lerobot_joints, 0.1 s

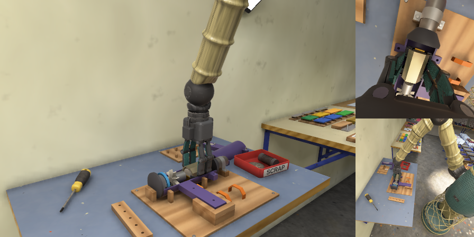R joints 145 14 -25 116 9 -27 82, 595 -509 59, 1 -1 -100, -88 47 -1, 57. Torso joints 591. Base. Camera 344 240 411, 38 -89 -25, -92 -39 1
{"j1.pos": 144.6, "j2.pos": 13.6, "j3.pos": -25.5, "j4.pos": 115.6, "j5.pos": 8.8, "j6.pos": -26.6, "j7.pos": 81.9, "grip.pos": 51, "t1.pos": 591.1, "forward.pos": 0.0, "left.pos": 0.0, "turn_left.pos": 0.0}

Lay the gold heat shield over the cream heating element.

{"j1.pos": 144.6, "j2.pos": 13.6, "j3.pos": -25.5, "j4.pos": 115.6, "j5.pos": 8.8, "j6.pos": -26.6, "j7.pos": 81.9, "grip.pos": 55, "t1.pos": 591.1, "forward.pos": 0.0, "left.pos": 0.0, "turn_left.pos": 0.0}
